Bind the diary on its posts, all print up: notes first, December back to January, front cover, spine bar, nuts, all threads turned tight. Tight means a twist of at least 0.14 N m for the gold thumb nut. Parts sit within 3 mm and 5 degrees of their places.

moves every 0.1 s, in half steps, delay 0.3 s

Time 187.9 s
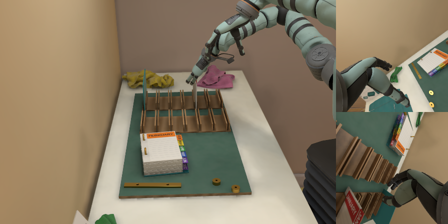C527 R520654633474573563434534434026t513520604i520558605m505559605e611594646 L537593520500600500597500523081t513510603i518411604m503410605e604560465

R504492553479532504500
R506492554479532504500
R506492554479530504500
R506494554478530506500
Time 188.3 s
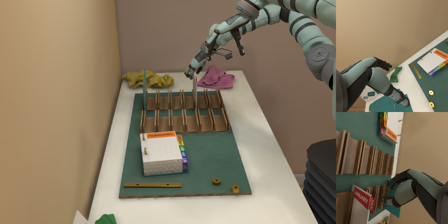C527 R521653645486583554418521446026t513520604i520558605m505559605e615592646 L537593520500600500597500523081t513510603i518411604m503410605e604560465

R506496554478530506500
R506500554479530504500
R507504552479530504500
R508508551479530504500
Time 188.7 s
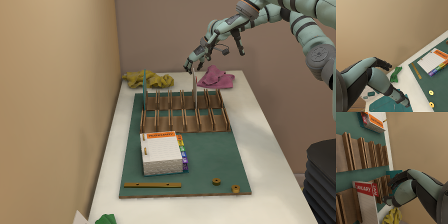C527 R522653657494591541407510464026t513520604i520558605m505559605e616591646 L537593520500600500597500523081t513510603i518411604m503410605e604560465

R506510550481528505500
R505510545483526506500
R506506533486520503500
R506502517493512501500
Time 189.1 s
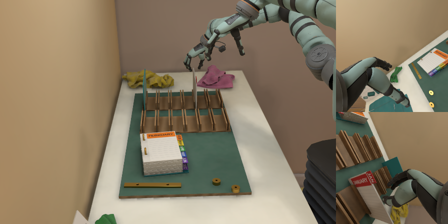C527 R523655668499596526401503485026t513520604i520558605m505559605e615592646 L537593520500600500597500523081t513510603i518411604m503410605e604560465

R504498506497506501500
hold
R503496499
hold
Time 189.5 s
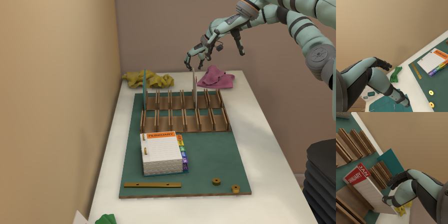C527 R523657674500598517400500498026t513520604i520558605m505559605e614593647 L537593520500600500597500523081t513510603i518411604m503410605e604560465

R503498499t500502500i500497500m500497500
R503510499t500504500i500494500m500495500
R503526497m500495500
R501540496t500504500i500494500m500495500
R501548498t500503500i500494500m500495500
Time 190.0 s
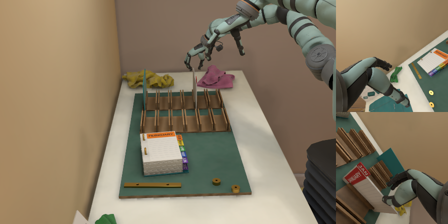C527 R523658675500598517400500498024t513521604i520557606m505557605e614594647 L537593520500600500597500523081t513510603i518411604m503410605e604560465

R503544499t500503500i500494500m500495500
R503532499t500503500i499494500m500495500
R503514497t500504500i499494500m500495500
R503500497t500504500i500494499m500495500
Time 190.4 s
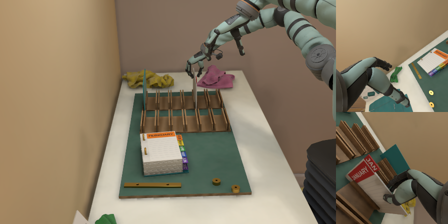C527 R523668674500598517400500498012t513525604i521550606m505551605e611596647 L537593520500600500597500523081t513510603i518411604m503410605e604560465

Rt500504500i500496499m500495500
Rt500502500m500496500
Rt501514495i497492497m499494496
Rt503527487i495485493m499488492
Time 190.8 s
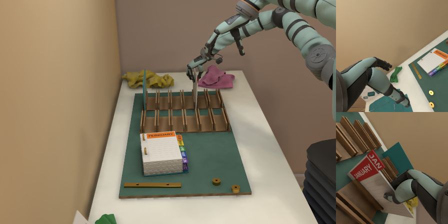C527 R523671674500598517400500498003t513528604i520543606m505545605e610597647 L537593520500600500597500523081t513510603i518411604m503410605e604560465

Rt505536477i494480489m498484488
R501492496t505535478
R502480490i493480489m500484489
R503464482t505534479
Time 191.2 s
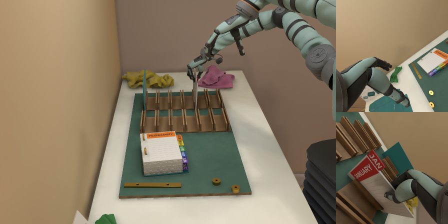C527 R523671674500598517400500498000t513531604i520542605m504542604e610597647 L536593520500600500597500523081t513510603i518411604m503410605e604560465

R505440467i493479488
R503416454
R503404449e529480499
R504400448
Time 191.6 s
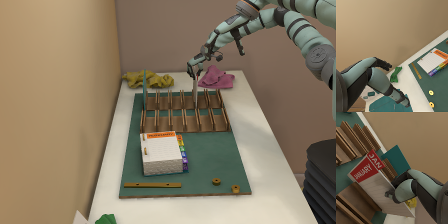C527 R523666672500598517400500498000t513532603i520542605m505543604e611596647 L536593520500600500597500523081t513510603i518411604m503410605e604560465

R503398445
R503402445500498500500
R499418439506492500500
R495442433514484502500
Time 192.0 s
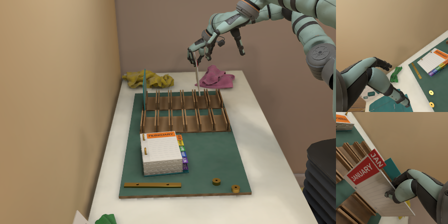C527 R524646661500598518400500498000t513532603i520542605m505543604e618590646 L537593520500600500597500523081t513510603i518411604m503410605e604560465

R492474434521476502500
R489502442523472501500
R489514446523472501500
R491516447525472502500
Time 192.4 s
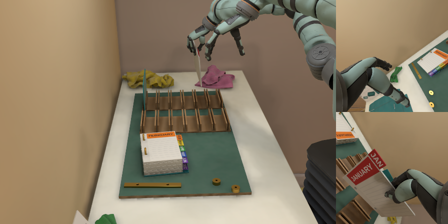C527 R523631648497597525401500490000t513532603i520542605m505543604e620588645 L537593520500600500597500523081t513510603i518411604m503410605e604560465

R491516447525470502500
R491514447525470502500
R491514447525472502500
R492514449525472503500
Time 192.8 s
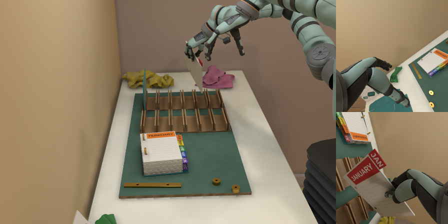C527 R520635637489590542405503469000t513532603i520542605m505543604e618589646 L536593520500600500597500523081t513510603i518411604m503410605e604560465

R492514449525472503500
R492514449525472502500
R492516451525472502500
R493516452525472502500
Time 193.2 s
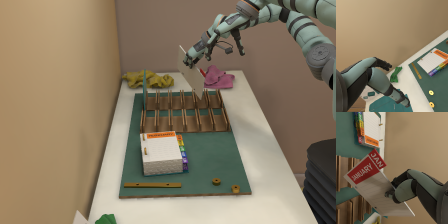C527 R517638626477580555414509450000t513532603i520542605m505543604e613591646 L537593520500600500597500523081t513510603i518411604m503410605e604560465

R493514454525472502500
R493514452525470502500
R493516454525472502500
R493516454527472502500
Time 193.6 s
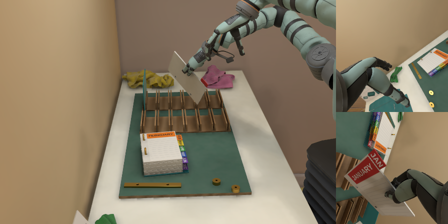C527 R514642616463568563426520436000t513532603i520542605m505543604e607595646 L537593520500600500597500523081t513510603i518411604m503410605e604560465

R494514457527472502500
R494514457525472503500
R494516457525472503500
R494516457525472502500
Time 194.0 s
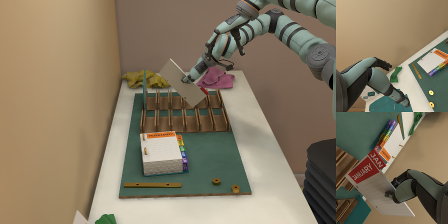C527 R511646606448554566441533426000t513532603i520542605m505543604e600601645 L537593520500600500597500523081t513510603i518411604m503410605e604560465

R493514458525472502500i492478487m499484490
R494514461525472502500e474518490
R494514461527472502500e473516487
R495514459527470502500
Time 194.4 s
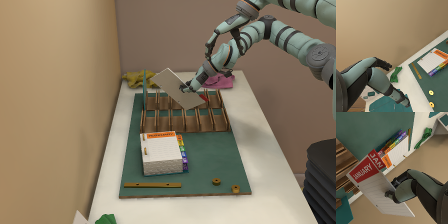C527 R509649597433541562457547423000t513532603i520542605m505543604e593606643 L537593520500600500597500523081t513510603i518411604m503410605e604560465

R494516461525472502500
R493514463525472502500
R495514464525472502500
R495514465525472502500
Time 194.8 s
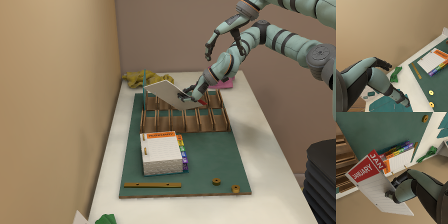C527 R507653588420528553473562426000t512532603i521542605m505543605e588610640 L537593520500600500597500523081t513510603i518411604m503410605e604560465

R495514465525472503500
R495514465525472502500
R496514468527472502500
R495514470527472502500
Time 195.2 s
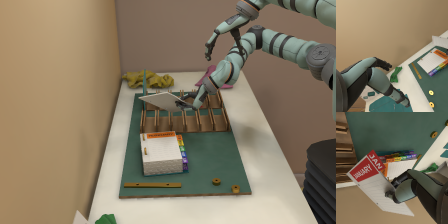C527 R504657580410518539487575435000t512532603i521542605m505543605e583614638 L537593520500600500597500523081t513510603i518411604m503410605e604560466

R495514470525472502500
R495512470525472502500
R494514472525470502500
R495512474525472502500
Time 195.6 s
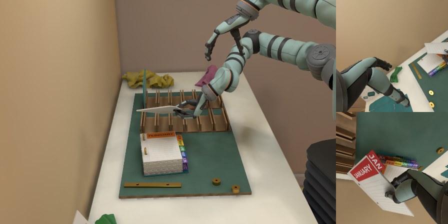C527 R502660573403510522498586450000t512532603i521542605m505543605e579618635 L537593520500600500597500523081t513510603i518411604m503410605e604560466

R497512475525472502500
R496512477525472502500
R496514479525472503500
R496512479525472503500
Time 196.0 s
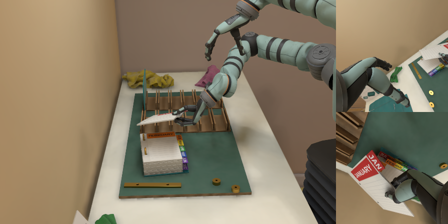C527 R500664566400507502506595468000t512532603i521542605m505543605e576619632 L537593520500600500597500523081t513510603i518411604m503410605e604560466

R497510481525472502500
R498510484523476501500
R499506487516482502500
R501502492510488502500
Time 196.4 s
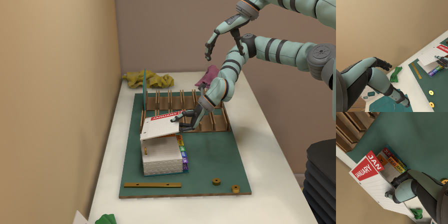C527 R499668561402506481509599488000t512532603i521542605m505543605e574620630 L537593520500600500597500523081t513510603i518411604m503410605e604560466

R501500496
hold
R503496499
Rt506533480i492477487
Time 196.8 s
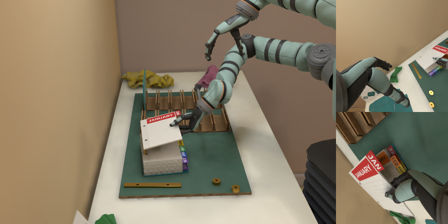C527 R498670558405508470508600500000t512532603i520542605m505543605e573620629 L537593520500600500597500523081t513510603i518411604m503410605e604560466

R503496499
R501504496
R501512496499500497500
R501518496497500497500
R501518496496500499500
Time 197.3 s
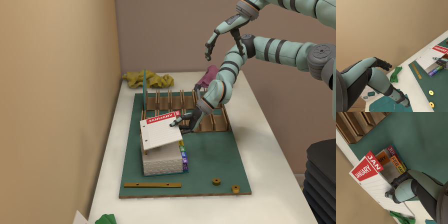C527 R498670558405508470509600500000t513532603i520542605m505543605e573620629 L537593520500600500597500523081t513510603i518411604m503410605e604560466

R501514498496500499500
R501510498
R499508497
R499506497
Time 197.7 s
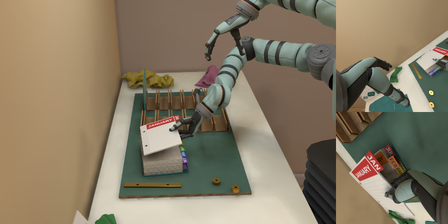C527 R498674558405509470510599498000t512532603i520542605m505543605e572622628 L536593520500600500597500523081t513510603i518411604m503410605e604560466

R501502498501500496500
R501500498501500492500
R503496499502500490500
R503494499502500490500
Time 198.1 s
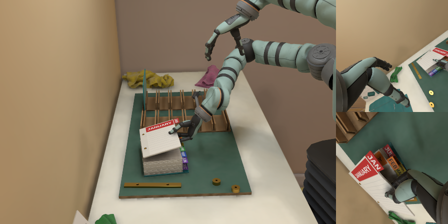C527 R497677558405510470511599498000t512532603i520542605m505543605e572624627 L537593520500600500597500523081t513510603i518411604m503410605e604560466

hold
hold
R503496499
hold
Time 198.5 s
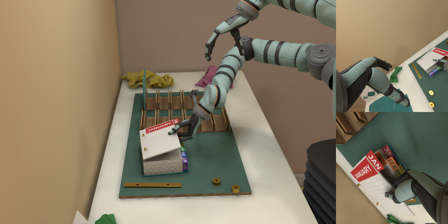C527 R497677558406517470518598499000t512532603i520542605m505543605e571622626 L536593520500600500597500523081t513510603i518411604m503410605e604560466

Rt504526487i494482490m499487492
Rt501510497i498494498m500495498 L503496499504496500500
Rt500499500i500501500m500501500 L501494498509492499500
R503494499 L499492497517484500500
Rt500499499i500502500m500502499 L496490499523478503500
R503494499t500499499i500502500m500502499 L496490499525476502500
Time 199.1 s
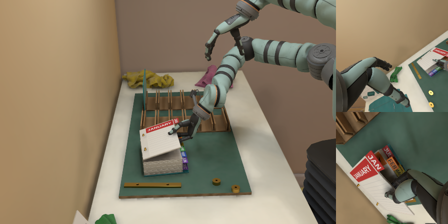C527 R497677558406517470518598499000t512531604i520542605m505543605e571622626 L536592520501600501597499524081t513510603i518411604m503410605e604560466

R505494498t500495500i499507500m500507500 L496490499526474500500
R515492500t500489501i500516500m500512501 L494490498528472500500
R530492501i500514499m500511501 L494490498528472500500
R550492505t500495500i500508499 L496490499526474500500
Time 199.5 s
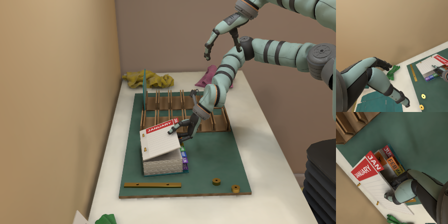C527 R497677558406517470518598499004t512529603i520545606m505546605e571622626 L535591521499599516592495538081t513510603i518411604m503410605e604561464

R564490506500502500500t500499500m500503500 L497490497526474500500
R565482509496506500500 L495490496527472498500
R556470510488512502500 L493490495527472498500
R532458511483520504500 L493490495527472498500
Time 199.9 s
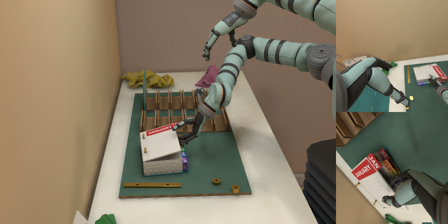C527 R505676559406517470518598499026t512519604i520559605m505558606e575620631 L533589521492592537581484556081t513510603i518411604m503410605e602562461

R510448513479526504500 L491490494527472498500
R499444513476528506500 L492490493527472498500
R497444512475528507500 L492490493527472498500
R497444512477528508500 L492490493525472497500
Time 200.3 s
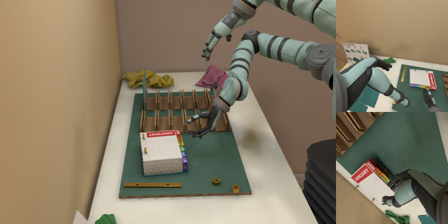C527 R514670561403514478516598490026t512519604i520559605m505559606e579618634 L531587521485585551569472567081t513510603i518411604m503410605e601563459

R499442513478530506500 L493490491526474495500
R499442513476530506500 L493490491526474495500
R497444512475528507500 L493490491526472495500
R497442512477528508500 L494490489526472495500
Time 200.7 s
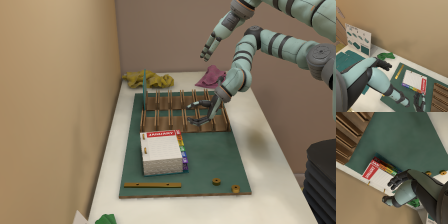C527 R513658565400507497508595469026t512519604i520559605m505559606e581614636 L528585520474573563553456573081t513510603i518411604m503410605e600565457

R497442512478528506500 L494490489526472495500
R497442512476528506500 L494490489525472493500
R497442512475530507500e495482491 L493492486525472493500
R497444512475530507500 L493494486525472493500
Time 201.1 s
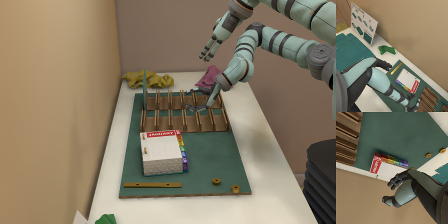C527 R512646569402504518495588452026t512519604i520559605m505559606e582611636 L525584519463561570536440572081t513510603i518411604m503410605e599567455

R497446514478528506500 L494492487525472493500
R495450517478528506500 L495492485525472493500
R494452521476528506500 L493492484525472493500
R494458526476530506500 L493494484525472493500
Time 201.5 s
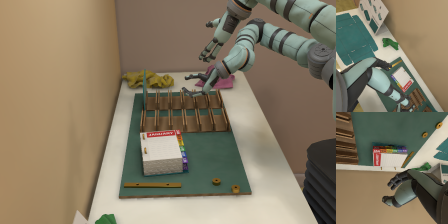C527 R511634573408505539479577440026t512519604i520559605m505559606e581607635 L523582517451550571517426565081t513510603i518411604m503410605e598568453

R493462527477530508500 L495494485525472491500
R492466531477528508500 L496494483523472490500
R492472536478528506500 L496494483523472490500
R490476541478528506500 L496494483523472490500
